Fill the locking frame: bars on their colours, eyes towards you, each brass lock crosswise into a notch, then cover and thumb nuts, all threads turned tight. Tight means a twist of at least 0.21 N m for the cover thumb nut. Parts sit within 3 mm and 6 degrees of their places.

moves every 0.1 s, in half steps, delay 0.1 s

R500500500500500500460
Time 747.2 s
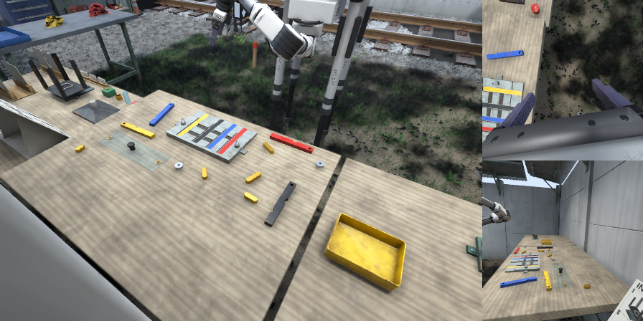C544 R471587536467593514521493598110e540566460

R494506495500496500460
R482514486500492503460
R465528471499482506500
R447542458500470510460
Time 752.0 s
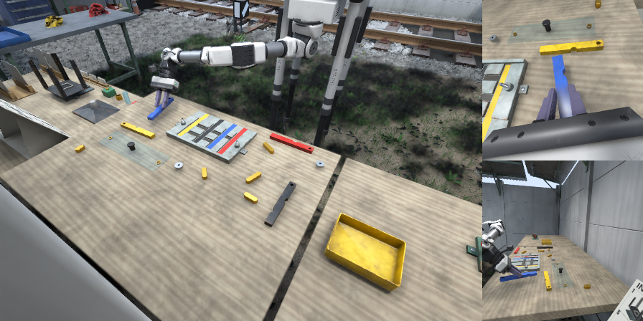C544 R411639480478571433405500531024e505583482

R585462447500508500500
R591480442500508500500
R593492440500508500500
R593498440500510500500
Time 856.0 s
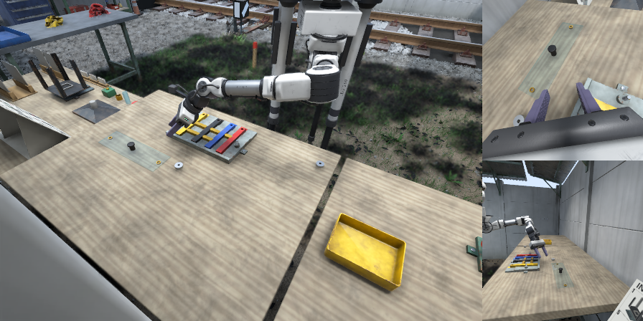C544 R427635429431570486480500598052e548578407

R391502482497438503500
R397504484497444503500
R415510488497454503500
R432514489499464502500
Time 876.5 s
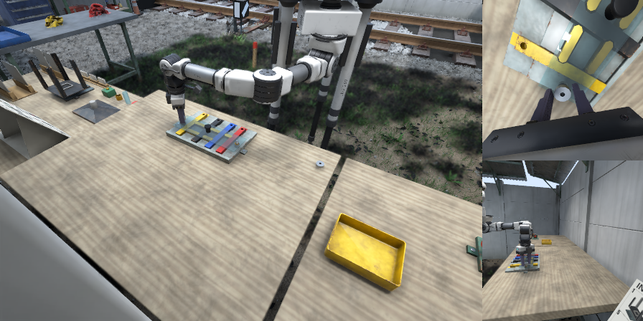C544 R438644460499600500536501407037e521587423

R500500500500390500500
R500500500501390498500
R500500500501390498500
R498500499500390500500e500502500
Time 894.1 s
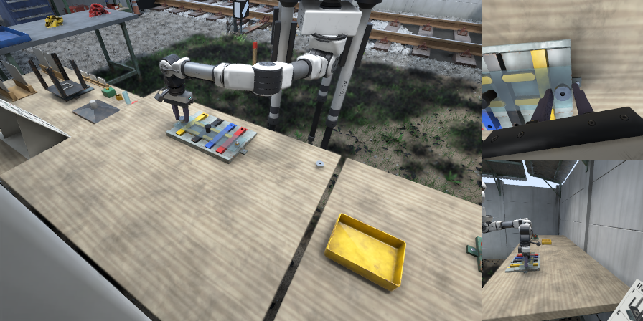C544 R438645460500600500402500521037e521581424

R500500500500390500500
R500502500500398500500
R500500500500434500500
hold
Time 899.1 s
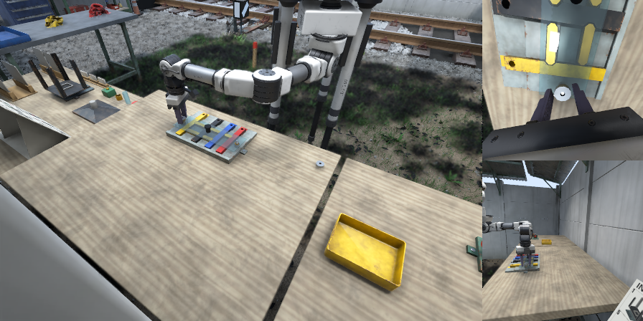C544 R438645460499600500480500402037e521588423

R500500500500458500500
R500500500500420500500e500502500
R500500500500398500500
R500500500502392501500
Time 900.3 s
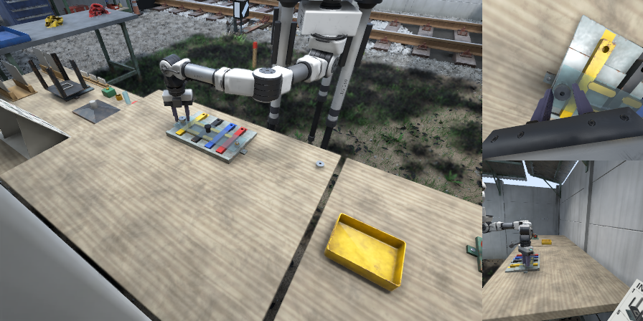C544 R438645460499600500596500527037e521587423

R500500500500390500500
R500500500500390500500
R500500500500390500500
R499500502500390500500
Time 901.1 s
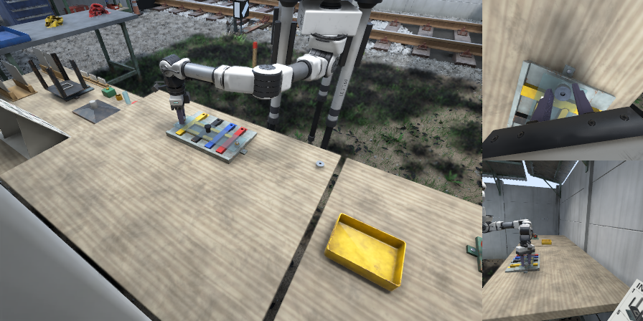C544 R438645460500600500473500596037e521584424

R500500500500390500500
R500500500500390500500
R500500500500392500500
R500500500500398500500
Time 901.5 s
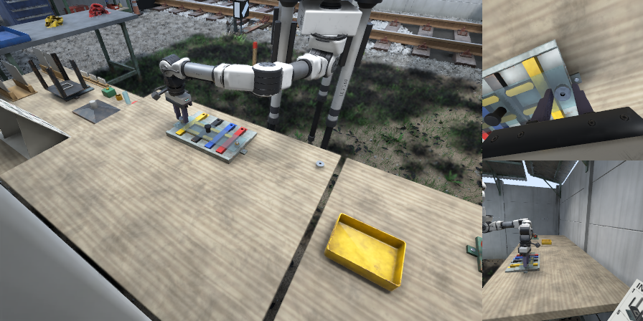C544 R438645460500600500413500549037e521582424

R500500500500434500500
R500500500500474500500
hold
hold
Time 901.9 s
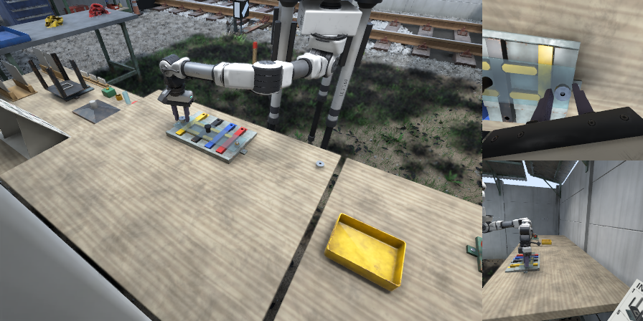C544 R438645460500600500402499521037e521581424

R500500500500502500463
hold
R500500500500502500500
hold
hold
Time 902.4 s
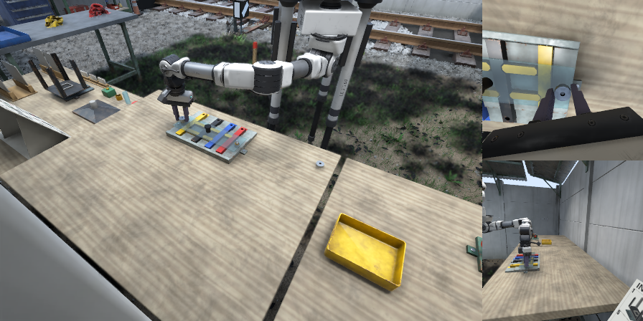C544 R438645460500600500402499522028e521581424

R500500500500508500500
R500500500500540500500
R500500500500576500500
R500500500500598500500
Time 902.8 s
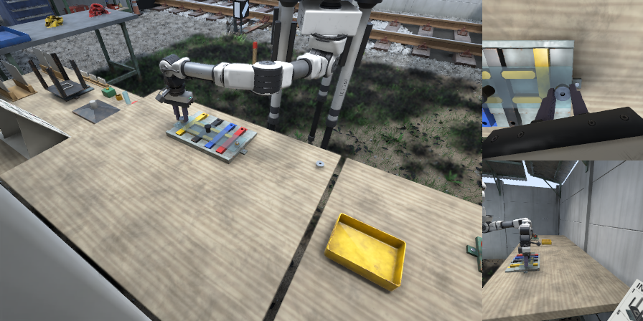C544 R438645460500600500412499548027e521581424

R500500500500604500500
R500500500500604500500
R500500500500604500500
R500500500500604500500
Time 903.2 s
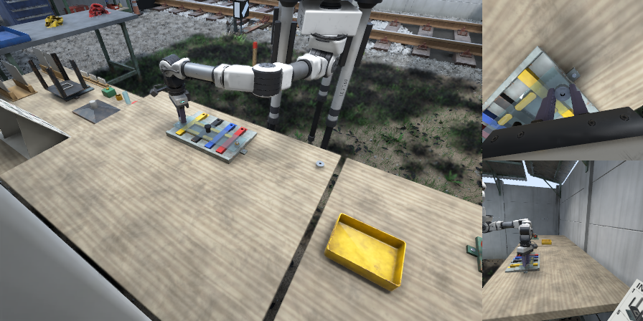C544 R438645460500600500468500595027e521583424

R500500500500604500500
R500500500500604500500
R500500500500604500500
R500500500500604500500
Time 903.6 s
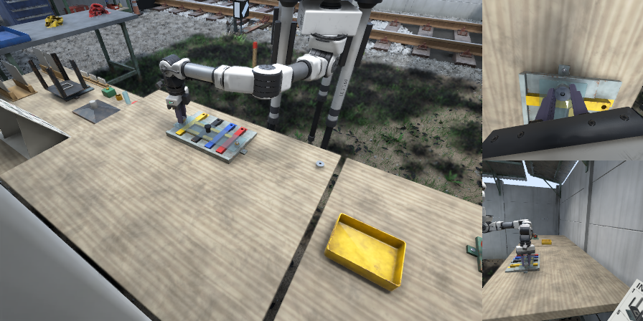C544 R438645460500600500540500591027e521584424

R500500500500604500500
R500500500500604500500
R500500500500604500500
R500500500500604500500
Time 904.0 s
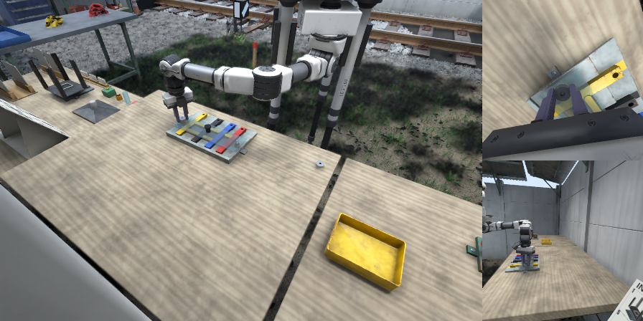C544 R438645460500600500592500540027e521586424

R500500500500598500500
R500500500500564500500
hold
hold
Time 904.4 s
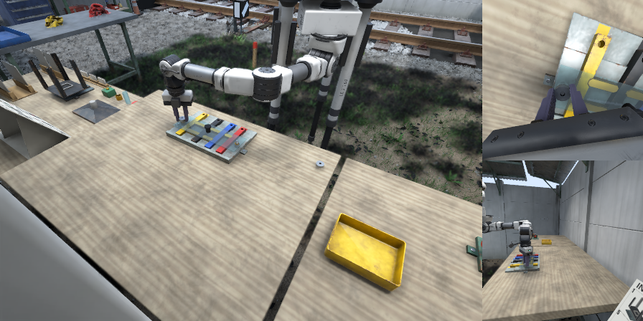C544 R438645460500600500600500494027e521586424

hold
R500500500500514500500
R500500500500526500500
R500500500500526500500
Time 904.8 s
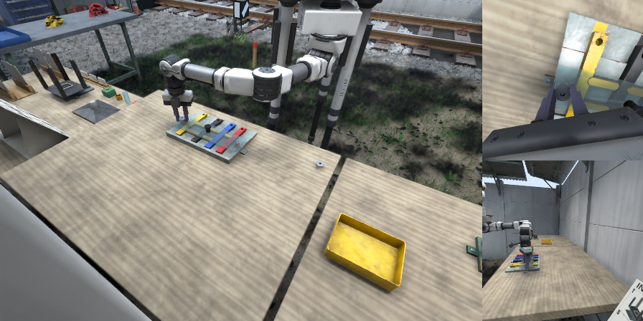C544 R438645460500600500599500485027e521586424

R500500500500520500500
R500500500500518500500
R500500500500516500500
R500500500500516500500
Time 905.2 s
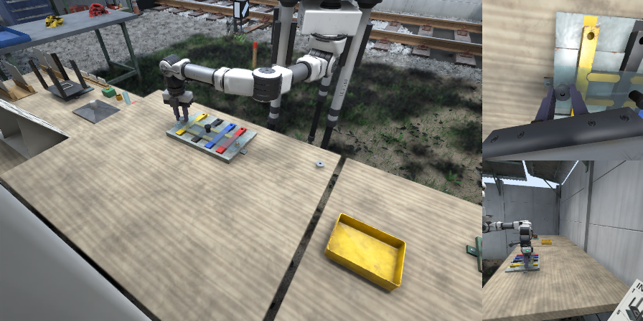C544 R438645460500600500596500472027e521586424

R500500500500516500500
R500500500500518500500
R500500500500518500500
R500500500500516500500
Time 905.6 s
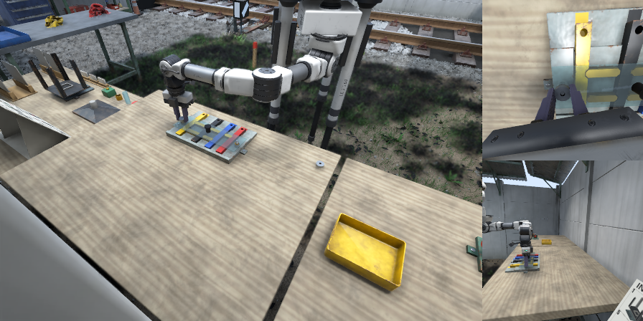C544 R438645460500600500592500460027e521586424

R500500500500516500500
R500500500500516500500
R500500500500516500500
R500500500500500500500
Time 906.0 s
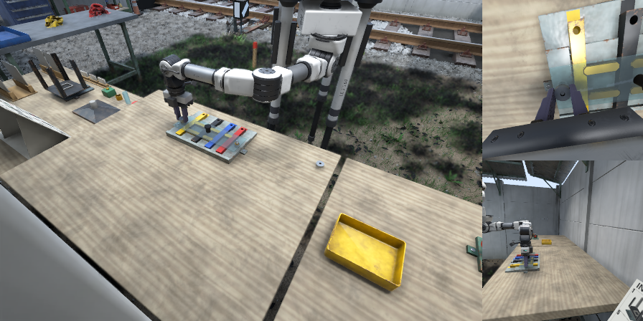C544 R438645460500600500587500451027e521587424

hold
hold
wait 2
R500500500500504500500
R500500500500512500500
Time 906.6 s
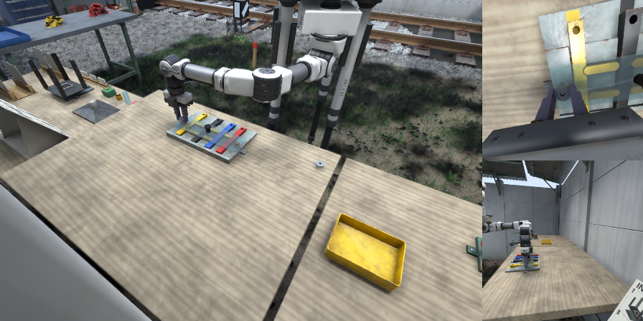C544 R438645460500600500588500452027e521587424

R500500500500518500500
R500500500500520500500
hold
hold
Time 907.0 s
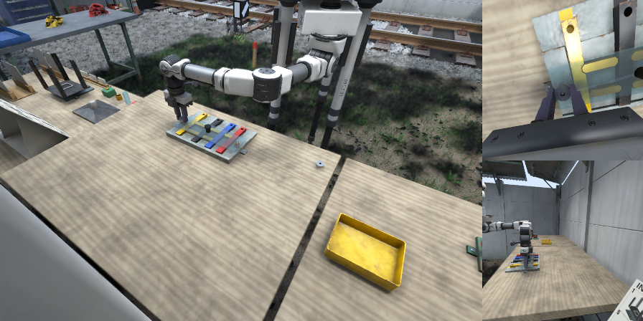C544 R438645460500600500582500443027e521587424

hold
R500500500500504500513
hold
hold
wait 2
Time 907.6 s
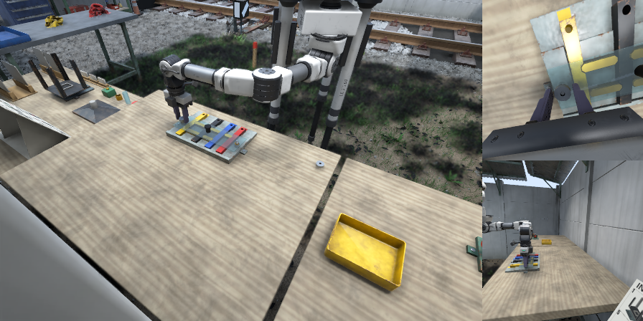C544 R438645460500600500582500442040e521587424

hold
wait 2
R500484500
R503468500500498500500
R519452492500488500500
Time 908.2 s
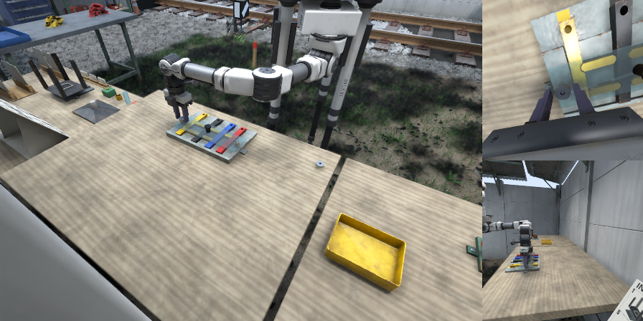C544 R438642460499600500582501442040e521585424

R541448481500476500513
R570460467500462500500
R596478457500452500500
R609492452500444500500
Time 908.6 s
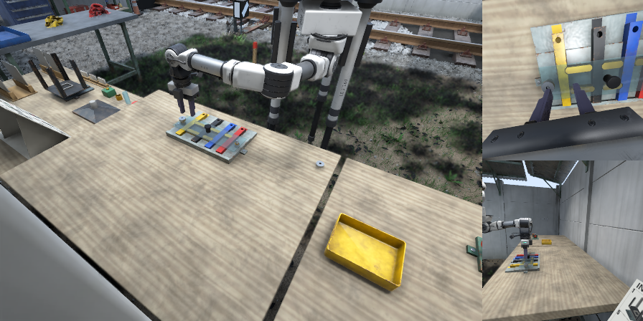C544 R451634454499600500593501464040e533580415

R611498451501440498500
R610500453501438498500
R610500453500436497500
R610500453500434497500
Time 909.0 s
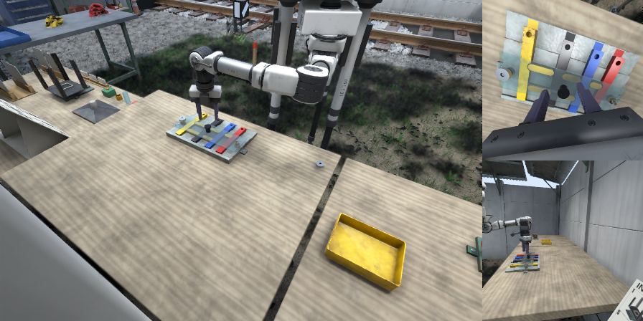C544 R474634444499600500600501507053e556577404

R609502452501432498500
R610502450500432500500e623496481
R611500451500432500500
R610500453501430498500
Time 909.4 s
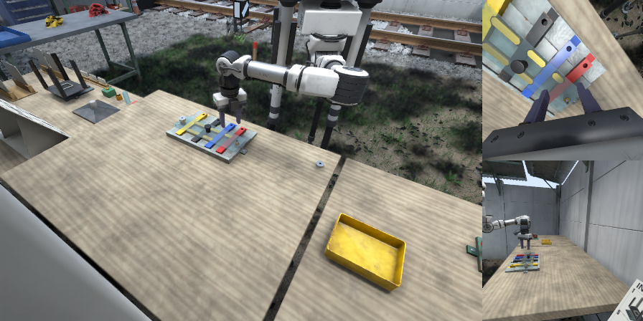C544 R497634434499600499585501553053e581575400

R607500453501430498500
R607500453500430497500
R607500453500430497500
R609500452500432500500
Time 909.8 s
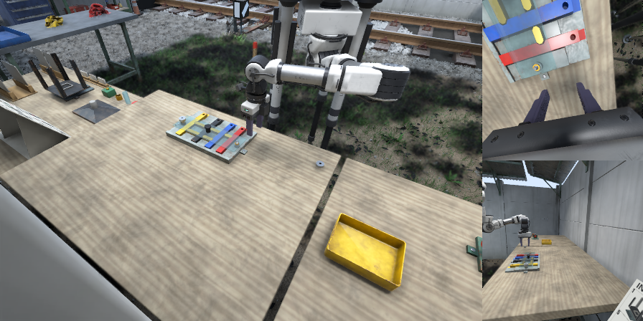C544 R520634424500600500548500588053e608573404

R609500452500432500500
R609500452501434498500
R607500453501434498500e608502564
R607500453498436499500e600504571
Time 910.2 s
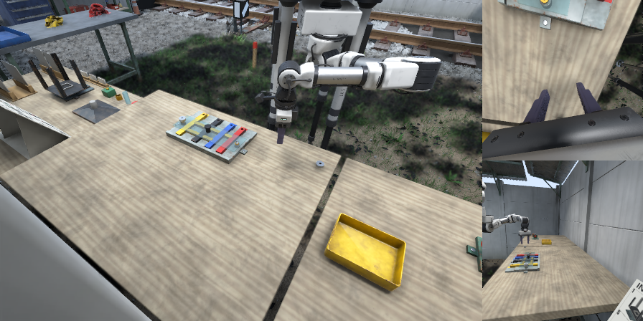C544 R542634414500600500501500600053e633573416

R607500453498440499500
R607504453498442499500
R603510455500446500500
R584526463501454498500
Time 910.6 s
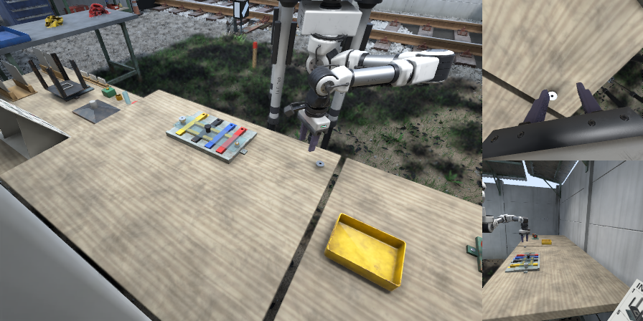C544 R565635404500600500460500591053e651574433

R562538471501464498500
R534540484498476499500
R515532494498486499500
R503518500500494500500
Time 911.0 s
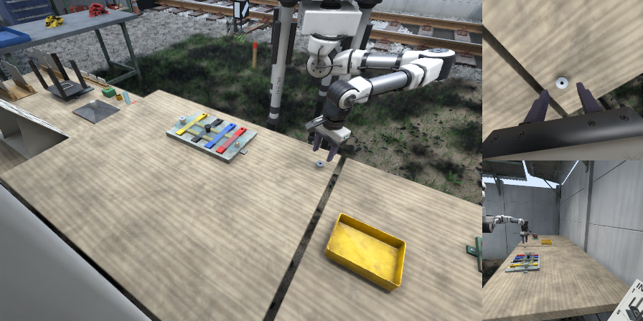C544 R573642400500600500442500582053e656577438

R500508500500498500500
hold
hold
hold
R500508500500498500500
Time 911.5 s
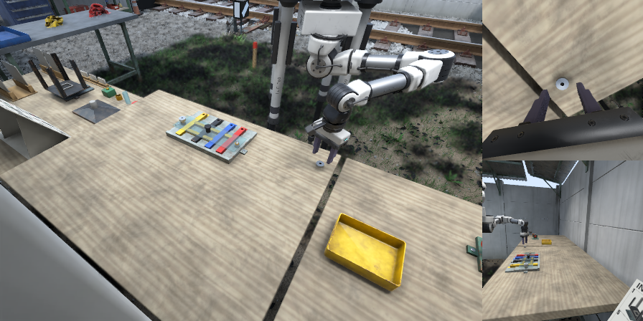C544 R573643400500600500442500581053e656577438

R500516500500496500500
R500528500500494500500
R501536498500494500500
R501536498
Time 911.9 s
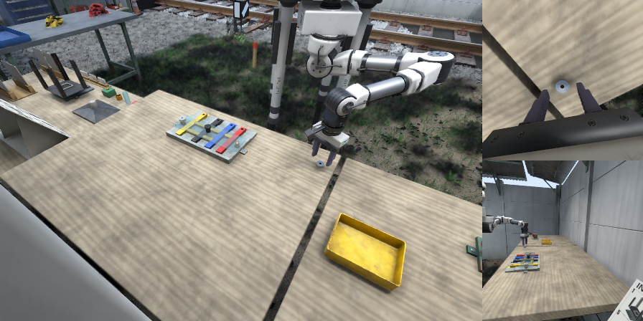C544 R574648400500600500439500579053e656579437

R500530500
R500520500
R500512500
R500506500
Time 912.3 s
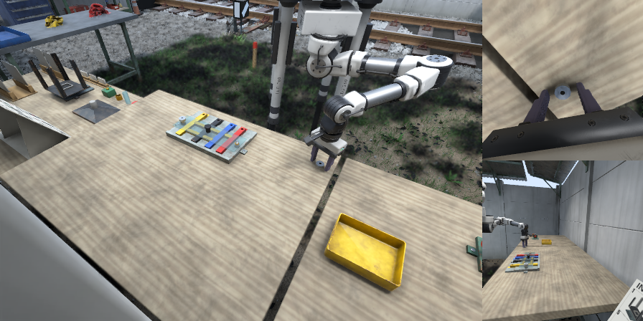C544 R574653400500600500438500579053e656582436

hold
hold
R500500500500500500460
R500500500500500500460
R500500500500500500460
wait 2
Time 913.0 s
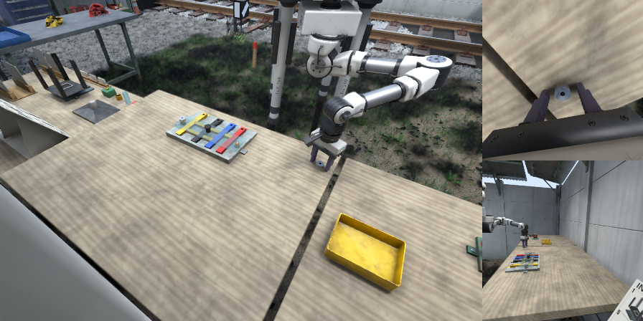C544 R574653400500600500438500579047e656582436

R500500500500500500461
hold
hold
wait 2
R500486500
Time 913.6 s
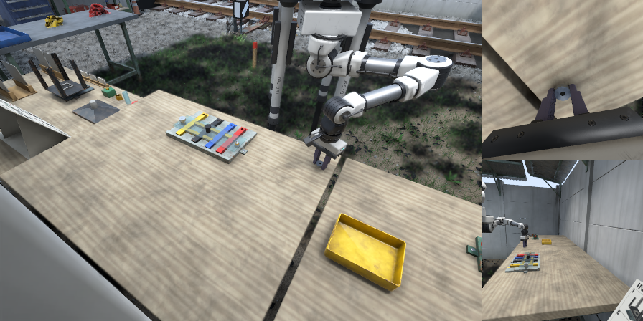C544 R574653400500600500438500579027e656582436

R500470500500498500500
R496448502500492500500
R485434503500486500500
R457430512501476498500
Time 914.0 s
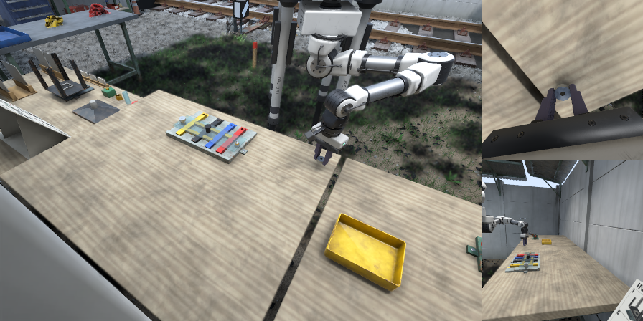C544 R572644401500600500434500575027e655576437

R430438520501466498500
R413458525500462500500
R406478527500462500500e434474439
R406490527500462500500
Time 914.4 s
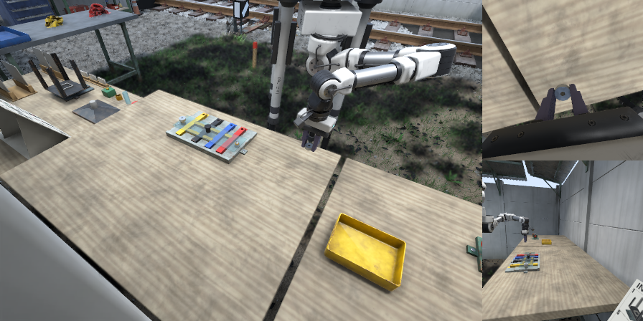C544 R556634405501600500417500556027e643568426

R406496527500462500500
R409500527500462500500
R410500525500460500500
R410500525499460502500e415502452
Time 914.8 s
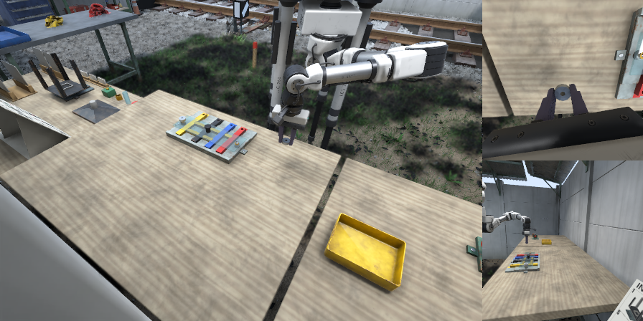C544 R537634411501600501405501532027e626563415

R409500527499462502500e414522451
R406500527500462500500e406512457
R406500527500462500500e401494469
R403502527500462500500
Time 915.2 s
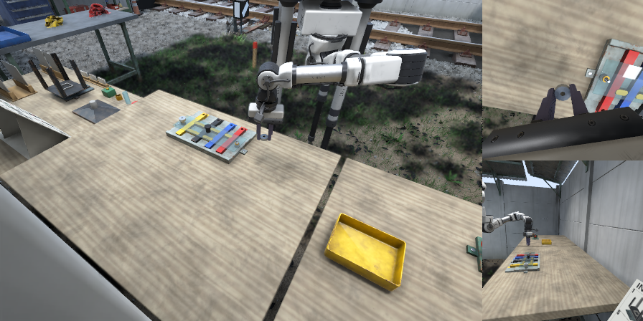C544 R517634417501600501400501504027e606565406

R405504529499464502500
R416510525499470502500
R432516520499476502500
R459522513500484500500
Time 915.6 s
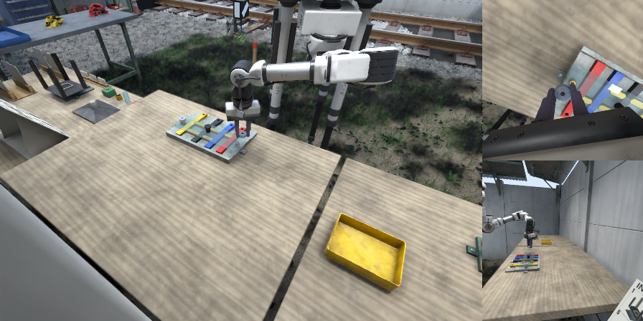C544 R500636422500600500402500482027e587563404

R481522505500492500500
R496514502
R500504500
hold
